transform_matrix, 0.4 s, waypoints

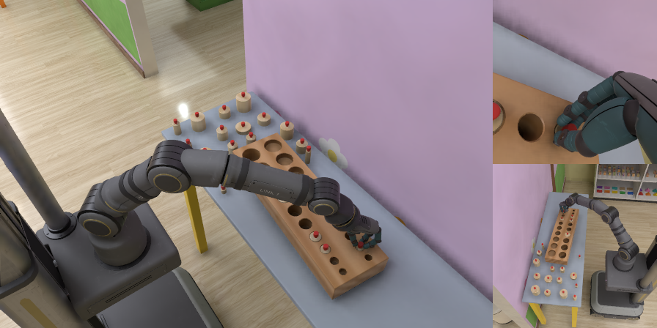R 529 -385 76, -2 -3 -100, 82 -57 0, 7, tips 13 28 105, 20 44 106, 6 50 105. Base. Camera 38 -693 939, 35 58 -74, 83 -55 -4
matrix: 0.570 0.821 -0.019 0.529 0.821 -0.570 -0.029 -0.385 -0.034 0.001 -0.999 0.076; gripper: 0.007; thumb: 0.013 0.028 0.105; index: 0.020 0.044 0.106; middle: 0.006 0.050 0.105
base: 0.000 0.000 0.000

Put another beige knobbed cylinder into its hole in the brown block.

matrix: 0.570 0.821 -0.018 0.530 0.821 -0.570 -0.027 -0.383 -0.032 0.001 -0.999 0.088; gripper: 0.033; thumb: 0.013 0.013 0.104; index: 0.020 0.058 0.106; middle: 0.006 0.063 0.105
